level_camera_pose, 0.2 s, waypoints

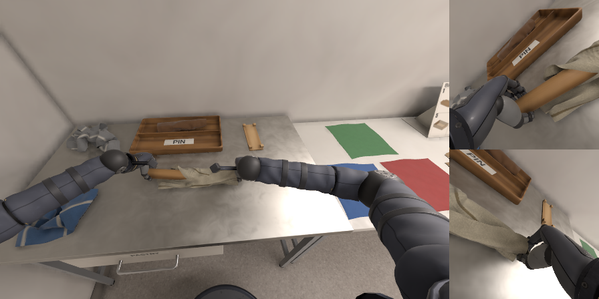R 60 588 412, 1 100 0, 3 0 100, 0, tips 17 38 125, 21 52 126, 8 48 126, -13 47 122, -28 49 109. L -304 584 431, 0 100 0, -3 0 -100, 36, tips 16 -20 125, 21 -71 125, 4 -71 125, -13 -70 122, -28 -66 109. Base. Head -6 46. Camera 1481, 0 72 70, 100 0 0
R515647353501600500503500600000t500500500i500500500m500500500r500500500l500500500 L424646358500600500497500400036t500500500i500500500m500500500r500500500l500500500 B500500500 E500500

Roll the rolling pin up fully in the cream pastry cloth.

R517647353501600500503500600001t502531485i498481492m497491495 L424646358500600500497500400021t502468490i499518495m500510497r501503499 E500501
